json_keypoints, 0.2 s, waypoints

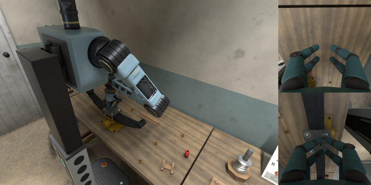R 186 -17 174, 0 15 -99, -100 0 0, 6, tips 18 -12 130, 19 10 129, -19 8 129, -19 -9 128. L 364 427 160, 0 0 -100, 100 -1 0, 27, tips 18 22 131, 19 -22 131, -19 -22 131, -19 22 131. Base. Camera -245 -627 740, 64 56 -52, 66 -75 2
{"right": {"points": [185.7, -35.1, 292.9, 198.7, -17.1, 174.3, 172.9, -17.1, 174.3], "thumb": [18.2, -12.0, 130.1], "index": [18.6, 10.0, 129.5], "middle": [-18.6, 7.8, 128.6], "ring": [-18.6, -8.6, 128.5]}, "left": {"points": [363.4, 427.4, 279.8, 387.3, 426.8, 159.9, 340.4, 427.2, 159.7], "thumb": [18.2, 21.6, 131.0], "index": [18.6, -21.5, 131.3], "middle": [-18.6, -21.7, 131.3], "ring": [-18.6, 21.9, 130.7]}, "base": [0.0, 0.0, 0.000]}

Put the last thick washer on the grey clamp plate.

{"right": {"points": [181.2, -30.5, 290.6, 191.1, -12.4, 172.0, 171.1, -12.3, 172.0], "thumb": [18.2, -10.4, 129.7], "index": [18.6, 7.4, 128.6], "middle": [-18.6, 8.2, 128.7], "ring": [-18.6, -9.0, 128.6]}, "left": {"points": [363.5, 427.2, 279.8, 387.5, 426.7, 159.9, 340.3, 427.1, 159.7], "index": [18.6, -21.6, 131.3], "middle": [-18.6, -21.5, 131.2], "ring": [-18.6, 21.7, 130.7]}, "base": [0.1, 0.1, 0.000]}
